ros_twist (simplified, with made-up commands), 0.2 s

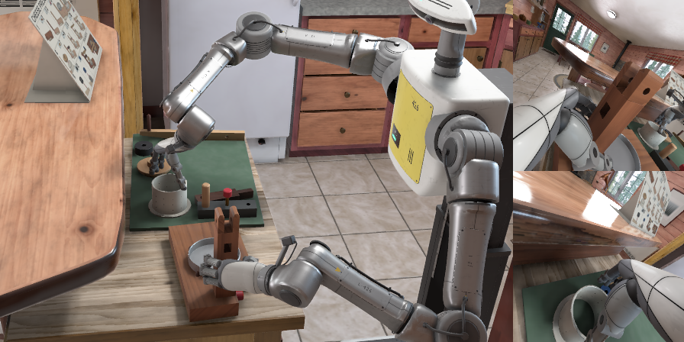R 707 -222 109, 0 0 -100, 56 -83 0, 104, tips 9 -10 133, 24 110 136, 6 113 135, -11 113 131. L 598 191 137, 5 -90 -42, -100 -5 -1, 72, tips 11 -7 134, 25 -95 135, 6 -95 135, -12 -96 131. Base. Camera 812 1472 1163, -18 -84 -52, -98 18 5

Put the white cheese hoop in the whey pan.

right_twist: {linear: {x: 0.004, y: -0.001, z: -0.092}, angular: {x: 0.00, y: 0.00, z: 0.00}}
right_gripper: {position: 0.104}
right_thumb: {thumb_x: 0.000, thumb_y: 0.000, thumb_z: 0.000}
right_index: {index_x: 0.000, index_y: 0.000, index_z: 0.000}
right_middle: {middle_x: 0.000, middle_y: 0.000, middle_z: 0.000}
right_ring: {ring_x: 0.000, ring_y: 0.000, ring_z: 0.000}
left_twist: {linear: {x: 0.000, y: 0.000, z: 0.000}, angular: {x: 0.00, y: 0.00, z: 0.00}}
left_gripper: {position: 0.072}
left_thumb: {thumb_x: 0.000, thumb_y: 0.000, thumb_z: 0.000}
left_index: {index_x: 0.000, index_y: 0.000, index_z: 0.000}
left_middle: {middle_x: 0.000, middle_y: 0.000, middle_z: 0.000}
left_ring: {ring_x: 0.000, ring_y: 0.000, ring_z: 0.000}
cmd_vel: {linear: {x: 0.000, y: 0.000}, angular: {z: 0.00}}
